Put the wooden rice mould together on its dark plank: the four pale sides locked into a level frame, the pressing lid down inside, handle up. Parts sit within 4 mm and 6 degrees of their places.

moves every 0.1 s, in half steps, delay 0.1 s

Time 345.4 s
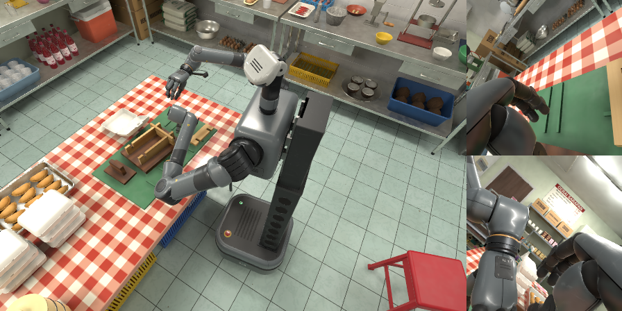C553 R431721503463574444469433433034t517521623i526572625m506572624r487540566e541707550 L434756490477597503512506401064t517493624i527413625m506413624r487460566e446728377

R489502475505492506500 L531500505503466495500
R483504459509488508500 L528500505503464495500
R479504452511484509500 L528500505503464495500
R480504456511486509500 L530500503500464494500
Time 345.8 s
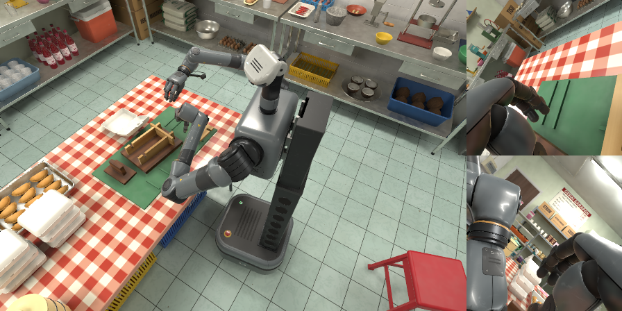C553 R429721497463575445477435427034t517521623i526572625m506572624r487540566e535709549 L441756491481598500538507408064t517493624i527413625m506413624r487460566e450734382

R489502472508492506500 L531500505500464494500
R498500491 L529504506502466496500
L529516506502466496500
L531530505502464493500
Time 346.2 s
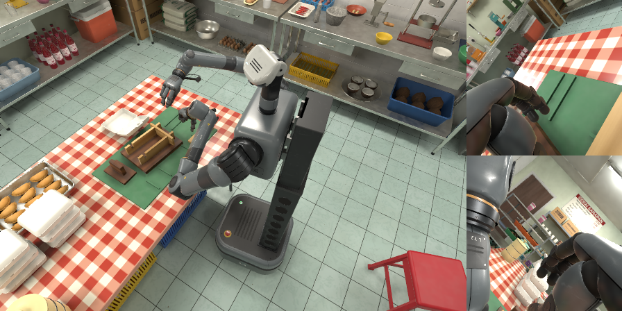C553 R426722492464576446483438423034t517521623i526572625m506572624r487540566e531709548 L446756491485599497558507419064t517493624i527413625m506413624r487460566e454737388

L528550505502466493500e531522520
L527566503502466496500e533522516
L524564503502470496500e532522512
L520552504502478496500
